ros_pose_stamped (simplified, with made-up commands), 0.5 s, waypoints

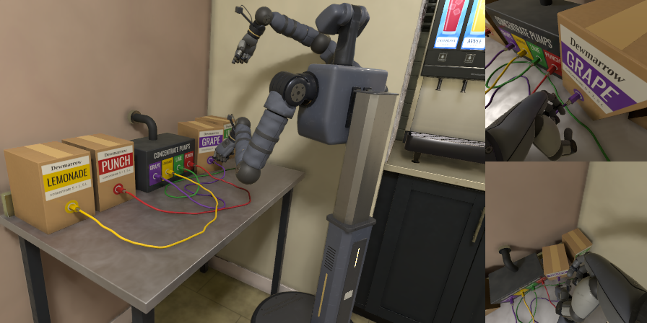R 455 228 543, -8 54 -84, 89 -34 -30, 16, tips 16 25 106, 17 68 108, 6 43 74, -10 40 66, -22 39 60. L 498 219 88, 42 -39 -82, -14 -92 37, 16, tips 17 -25 106, 17 -69 108, 7 -43 74, -10 -40 66, -21 -39 59. Base. Camera -729 903 523, 80 -52 -30, -52 -85 8
right_pose: {position: {x: 0.4553, y: 0.2281, z: 0.5429}, orientation: {x: -0.810, y: -0.513, z: -0.116, w: 0.260}}
right_gripper: {position: 0.0155}
right_thumb: {thumb_x: 0.0164, thumb_y: 0.0254, thumb_z: 0.1059}
right_index: {index_x: 0.0171, index_y: 0.0684, index_z: 0.1077}
right_middle: {middle_x: 0.0065, middle_y: 0.0435, middle_z: 0.0741}
right_ring: {ring_x: -0.0102, ring_y: 0.0402, ring_z: 0.0658}
right_little: {little_x: -0.0217, little_y: 0.0394, little_z: 0.0596}
left_pose: {position: {x: 0.4985, y: 0.2193, z: 0.0878}, orientation: {x: 0.953, y: -0.028, z: 0.229, w: 0.199}}
left_gripper: {position: 0.0159}
left_thumb: {thumb_x: 0.0168, thumb_y: -0.0251, thumb_z: 0.1063}
left_index: {index_x: 0.0170, index_y: -0.0690, index_z: 0.1077}
left_middle: {middle_x: 0.0066, middle_y: -0.0430, middle_z: 0.0737}
left_ring: {ring_x: -0.0098, ring_y: -0.0404, ring_z: 0.0662}
left_little: {little_x: -0.0212, little_y: -0.0388, little_z: 0.0594}
base: {forward: 0.0000, left: 0.0000, turn_left: 0.000}

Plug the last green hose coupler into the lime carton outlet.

right_pose: {position: {x: 0.4553, y: 0.2283, z: 0.5429}, orientation: {x: -0.810, y: -0.513, z: -0.116, w: 0.260}}
right_gripper: {position: 0.0152}
right_thumb: {thumb_x: 0.0161, thumb_y: 0.0253, thumb_z: 0.1059}
right_index: {index_x: 0.0170, index_y: 0.0688, index_z: 0.1073}
right_middle: {middle_x: 0.0065, middle_y: 0.0435, middle_z: 0.0742}
right_ring: {ring_x: -0.0103, ring_y: 0.0401, ring_z: 0.0657}
right_little: {little_x: -0.0212, little_y: 0.0394, little_z: 0.0594}
left_pose: {position: {x: 0.5071, y: 0.1379, z: 0.0716}, orientation: {x: 0.900, y: -0.311, z: 0.226, w: 0.207}}
left_gripper: {position: 0.0163}
left_thumb: {thumb_x: 0.0168, thumb_y: -0.0249, thumb_z: 0.1065}
left_index: {index_x: 0.0172, index_y: -0.0692, index_z: 0.1077}
left_middle: {middle_x: 0.0066, middle_y: -0.0435, middle_z: 0.0731}
left_ring: {ring_x: -0.0098, ring_y: -0.0404, ring_z: 0.0663}
left_little: {little_x: -0.0208, little_y: -0.0389, little_z: 0.0592}
